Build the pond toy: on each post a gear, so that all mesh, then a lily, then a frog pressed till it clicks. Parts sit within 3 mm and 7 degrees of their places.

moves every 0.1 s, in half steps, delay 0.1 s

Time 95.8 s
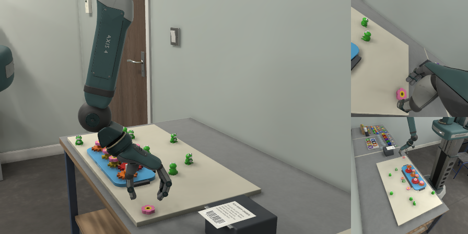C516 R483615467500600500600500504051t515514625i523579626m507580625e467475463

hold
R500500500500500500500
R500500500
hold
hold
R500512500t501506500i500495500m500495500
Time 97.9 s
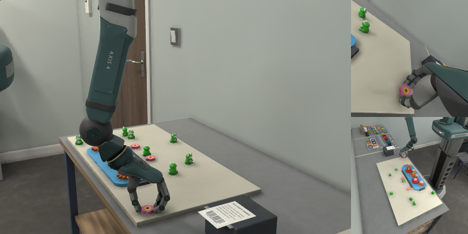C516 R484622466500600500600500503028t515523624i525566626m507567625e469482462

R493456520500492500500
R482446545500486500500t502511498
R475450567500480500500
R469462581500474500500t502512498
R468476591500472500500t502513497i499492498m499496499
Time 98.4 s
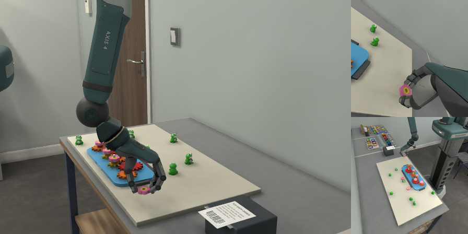C516 R480611475500600500599500513028t515523624i524566626m507567625e466471469

R466486596500470502500
R464494598500470502500m500496499
R462498602502470500500t502512498
R462498602502470500500
R462500602502470500500
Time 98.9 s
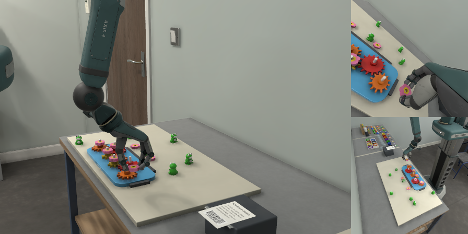C516 R471607500500600500592500540027t515524624i524566626m506567625e458468490

R462500602500470500500
R462500600500470500500
R462500600502472500500
R462500596502474500500
R464500588500478502500
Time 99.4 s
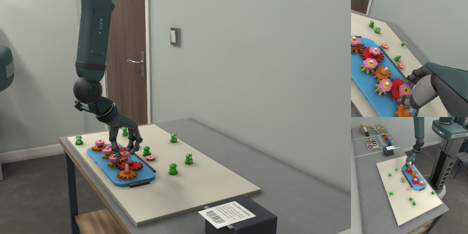C516 R461608526501600500577500564028t515524625i524566626m506567625e446467509

R469500573500482502500
R478500551502486500500
R489502526
R495502512
hold
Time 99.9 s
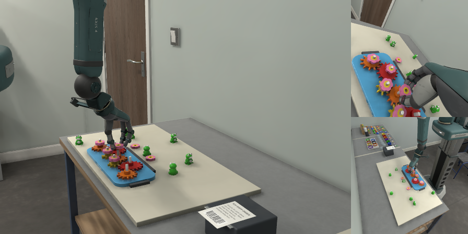C516 R455608543500600500566500575028t515524625i524566626m506567625e438467518

hold
hold
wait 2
R498502498500498500500
R496504496
R498508498
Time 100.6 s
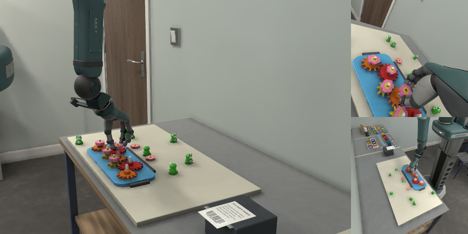C516 R454608543500600500566500575028t515524625i524566626m506567625e438467519

R500514498
R500518500
R500522500t503513497
R500520498
R500514498
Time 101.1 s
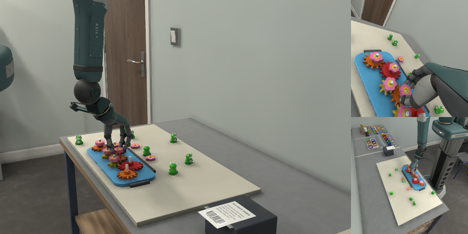C516 R454612543500600500566500575027t515524625i524566626m506567625e439471520

R500506500500500500500
hold
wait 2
Rt501509498i499493498m500497499
R500498498t500503500i499498500m500499500
R500496498t500499500i500501500m500501500
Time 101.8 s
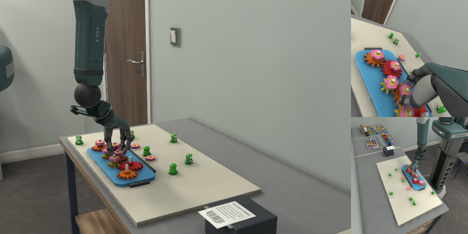C516 R454614543500600500566500575028t516524625i525566626m507567625e439473520

R500492500t500497500i500503500m500503500
R500482506t500495500i500505500m500505500
R503476518500498500500t500493500i499510499m500508500
R512482548500494500500t500496500i499507499m500506500
R521492577500492500500t500499500m500503500
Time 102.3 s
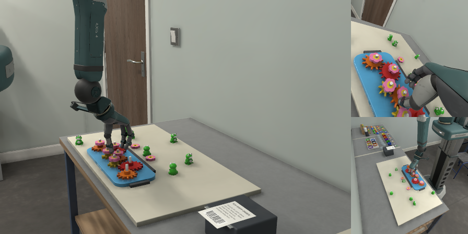C516 R454611545500600500565500576039t515519625i524573626m507573625e438470520

R524498595500490500500i500499500
R524502601500490500500i500499500
R524506601500490500500
R524512597500492500500
R522520587502494500500
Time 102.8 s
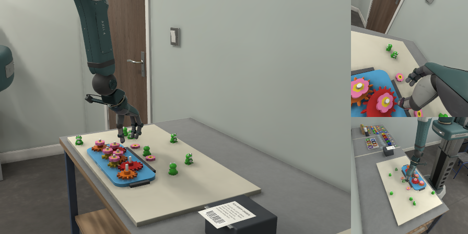C516 R461610569500600500558500581043t515517625i524576625m507576625e433473525

R517526569502496500500
R510524542
R503520518
hold
hold
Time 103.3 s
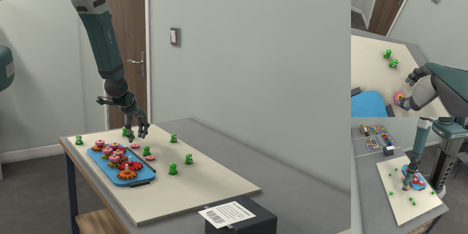C516 R464616585500600500556500583043t515518625i524576625m507576625e432483529

hold
R500500500
hold
R500506500500498500500
R502516498
R502520498500500500500
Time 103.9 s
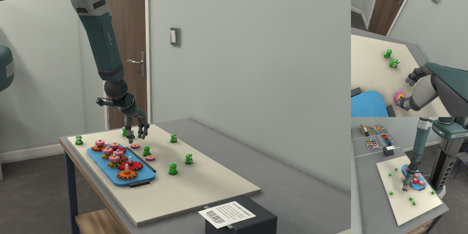C516 R464617585500600500555500583043t515518625i524576625m507576625e432484529

R502514500500500500500
R502508502
R508504506
R512502509
R515502511t499502499
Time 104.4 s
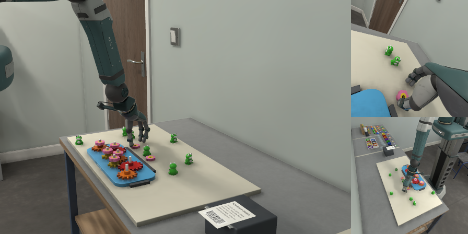C516 R465620585500600500555500583044t516516625i524576625m507576625e433487529

R510500510
R502494502t499504499
R496488492
R491484478502502500500t500501500
R491486478t500499501
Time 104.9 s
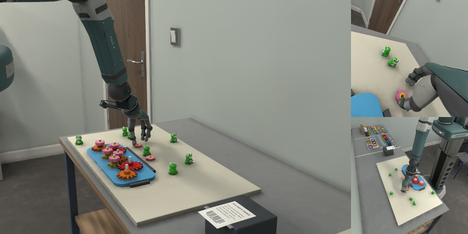C516 R467619586500600500555500583042t515519624i524576625m507576625e433487529

R495494488
hold
hold
hold
hold
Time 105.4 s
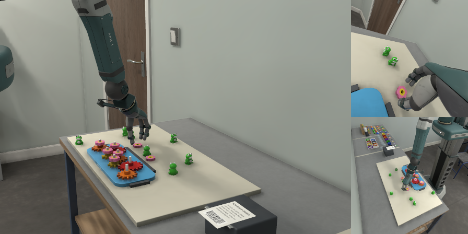C516 R466617584500600500556500583043t515518625i524576625m507576625e433484528

R500508502t501499500i500501500m500501500
R498518502
R498522502t500499500
R500518500
R500510500
